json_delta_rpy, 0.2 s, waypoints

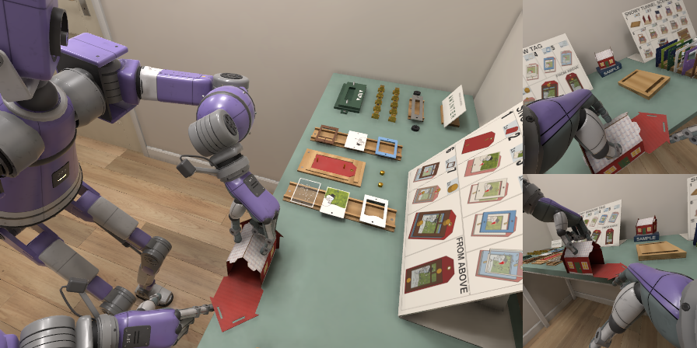R 475 -151 -16, -1 71 -70, 98 13 12, 71, tips 15 -12 123, 15 106 124, 6 43 75, -10 40 66. L 573 -31 77, -1 -26 -97, -99 12 -2, 27, tips 14 -17 125, 15 -75 125, 6 -44 74, -10 -40 66. Base. Camera 713 -340 581, -26 68 -69, 93 36 0

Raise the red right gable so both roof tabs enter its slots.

{"right": {"position": {"x": 2.8, "y": 6.5, "z": 10.0}, "rotation": {"roll": -0.1, "pitch": 0.0, "yaw": 0.0}, "thumb": {"thumb_x": 0.0, "thumb_y": -0.1, "thumb_z": 0.0}, "index": {"index_x": 0.8, "index_y": -0.2, "index_z": -0.2}, "middle": {"middle_x": 0.0, "middle_y": 0.0, "middle_z": -0.1}, "ring": {"ring_x": 0.0, "ring_y": 0.0, "ring_z": -0.1}}, "left": {"position": {"x": -0.8, "y": 0.1, "z": -2.0}, "rotation": {"roll": 0.2, "pitch": 0.2, "yaw": 0.0}, "grip": 0.25, "thumb": {"thumb_x": -0.7, "thumb_y": -1.3, "thumb_z": -0.2}, "index": {"index_x": -0.1, "index_y": 2.6, "index_z": -0.6}, "middle": {"middle_x": 0.7, "middle_y": 0.0, "middle_z": -0.3}, "ring": {"ring_x": 0.7, "ring_y": 0.0, "ring_z": -0.4}}, "base": {"forward": 0.0, "left": -0.2, "turn_left": 0.0}}
